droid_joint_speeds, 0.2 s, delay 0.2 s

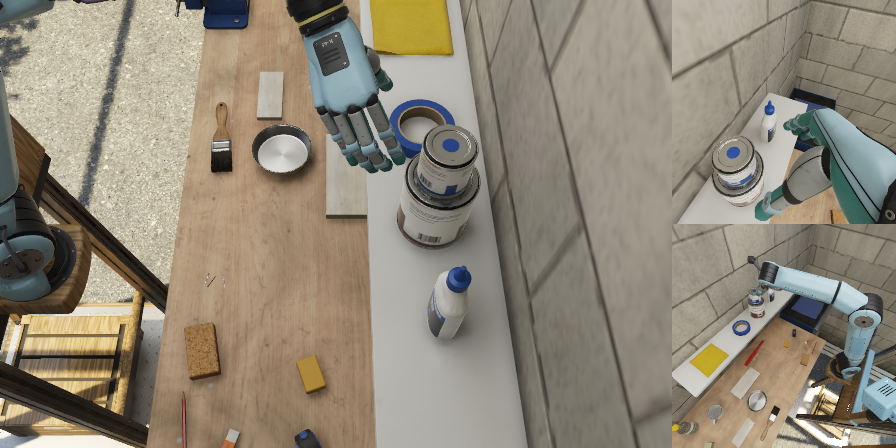R joints -35 11 -26 80 142 -73 -65, 782 -49 675, 49 2 -87, 3 -100 0, 96, tips 15 -11 123, 21 105 124, 4 107 125, -12 106 122, -28 101 104. Torso joints 819. Camera 710 -530 1263, 1 49 -87, 100 -1 1

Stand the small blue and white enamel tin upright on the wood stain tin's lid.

[-0.01, -0.03, 0.02, 0.02, -0.02, -0.01, 0.02, 0.00, 0.000, 0.000, 0.000, 0.000, 0.000, 0.000, 0.000, 0.000, 0.000, 0.000, 0.000, 0.000, 0.000, 0.000, 0.000, 0.000]
